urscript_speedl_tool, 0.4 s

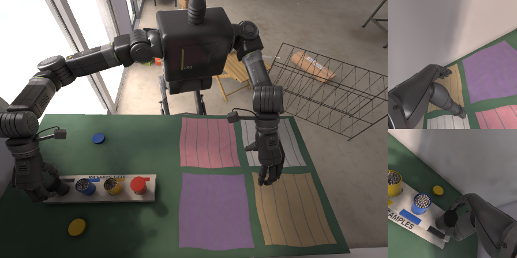R -420 620 175, 0 100 0, 8 0 -100, 41, tips 15 17 124, 23 73 125, 6 74 125, -10 44 55, -22 42 50. L 228 543 229, 0 100 1, -26 -1 97, 96, tips 15 12 123, 21 -106 124, 4 -106 125, -13 -107 122, -28 -104 102. Base. Camera 1529, 5 83 55, 100 -6 0

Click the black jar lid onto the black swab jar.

speedl(in_tool([0.002, -0.001, 0.010, 0.00, 0.00, 0.00]), a=5) # right
rq_move(186) # right
set_thumb([0.000, 0.000, 0.000]) # right
set_index([0.000, 0.000, 0.000]) # right
set_middle([0.000, 0.000, 0.000]) # right
set_ring([0.000, 0.000, 0.000]) # right
set_little([0.000, 0.000, 0.000]) # right
speedl(in_tool([0.000, 0.000, 0.000, 0.00, 0.00, 0.00]), a=5) # left
rq_move(0) # left
set_thumb([0.000, 0.000, 0.000]) # left
set_index([0.000, 0.000, 0.000]) # left
set_middle([0.000, 0.000, 0.000]) # left
set_ring([0.000, 0.000, 0.000]) # left
set_little([0.000, 0.000, 0.000]) # left
set_base([0.000, 0.000, 0.000])
